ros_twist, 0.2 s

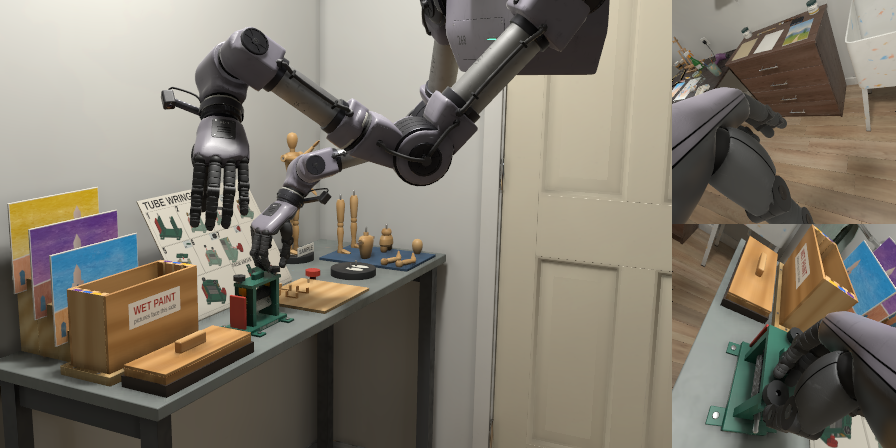R 359 -427 131, -1 -1 -100, 90 44 -2, 29, tips 15 25 125, 22 68 125, 5 68 125, -11 40 65, -27 38 59. L 597 197 373, 12 -2 -99, -13 -99 0, 96, tips 15 12 123, 26 -105 124, 5 -106 125, -16 -106 122, -40 -102 103. Base. Camera 760 1426 601, -28 -94 -20, -96 28 0

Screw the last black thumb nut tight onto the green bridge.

right_twist: {linear: {x: -0.002, y: 0.000, z: -0.001}, angular: {x: 0.02, y: -0.03, z: 1.94}}
right_gripper: {position: 0.028}
right_thumb: {thumb_x: 0.000, thumb_y: 0.000, thumb_z: 0.000}
right_index: {index_x: 0.000, index_y: 0.000, index_z: 0.000}
right_middle: {middle_x: 0.000, middle_y: 0.000, middle_z: 0.000}
right_ring: {ring_x: 0.000, ring_y: 0.000, ring_z: 0.000}
right_little: {little_x: 0.000, little_y: 0.000, little_z: 0.000}
left_twist: {linear: {x: 0.000, y: 0.000, z: 0.000}, angular: {x: 0.00, y: 0.00, z: 0.00}}
left_gripper: {position: 0.096}
left_thumb: {thumb_x: 0.000, thumb_y: 0.000, thumb_z: 0.000}
left_index: {index_x: 0.000, index_y: 0.000, index_z: 0.000}
left_middle: {middle_x: 0.000, middle_y: 0.000, middle_z: 0.000}
left_ring: {ring_x: 0.000, ring_y: 0.000, ring_z: 0.000}
left_little: {little_x: 0.000, little_y: 0.000, little_z: 0.000}
cmd_vel: {linear: {x: 0.000, y: 0.000}, angular: {z: 0.00}}
